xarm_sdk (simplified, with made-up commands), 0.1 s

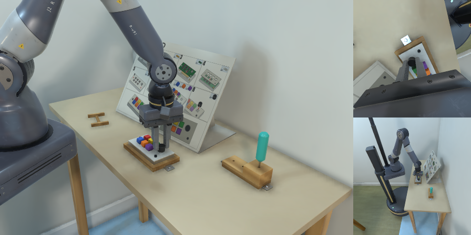R 294 -281 850, 0 2 -100, -79 61 1, 21. Camera -389 -670 1308, 81 40 -43, 45 -89 1
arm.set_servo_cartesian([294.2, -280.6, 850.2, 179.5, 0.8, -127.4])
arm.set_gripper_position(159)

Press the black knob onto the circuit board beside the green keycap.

arm.set_servo_cartesian([294.3, -281.1, 847.6, 179.5, 0.8, -127.4])
arm.set_gripper_position(90)
